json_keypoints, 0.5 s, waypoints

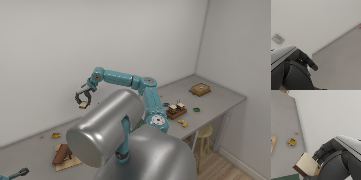R 597 -351 222, 0 0 -100, 94 33 0, 34, tips 15 21 124, 21 70 125, 4 70 125. L 518 197 214, 21 -2 -98, -97 9 -21, 33, tips 15 -14 124, 16 -80 126, 6 -44 74. Base. Camera -93 279 844, 41 -76 -51, -88 -48 1
{"right": {"points": [597.3, -351.9, 342.1, 571.8, -360.6, 222.1, 623.1, -342.3, 222.2], "thumb": [15.4, 20.9, 124.3], "index": [21.1, 70.1, 125.4], "middle": [4.0, 70.4, 125.3]}, "left": {"points": [493.0, 199.4, 330.9, 492.5, 199.4, 208.0, 544.3, 194.7, 219.3], "thumb": [15.0, -13.8, 124.4], "index": [15.6, -80.3, 125.7], "middle": [6.4, -43.7, 74.1]}, "base": [0.0, 0.0, 0.000]}

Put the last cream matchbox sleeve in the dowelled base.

{"right": {"points": [591.1, -353.0, 354.1, 573.8, -362.0, 234.1, 608.6, -343.1, 234.2], "thumb": [16.1, 28.8, 123.1], "index": [20.9, 64.9, 124.4], "middle": [4.1, 68.4, 124.6]}, "left": {"points": [492.7, 199.1, 331.2, 492.1, 199.2, 208.2, 544.2, 194.4, 219.6], "thumb": [15.3, -14.1, 124.4], "index": [14.7, -80.7, 125.7], "middle": [6.4, -44.0, 74.0]}, "base": [-0.1, 0.8, 0.001]}
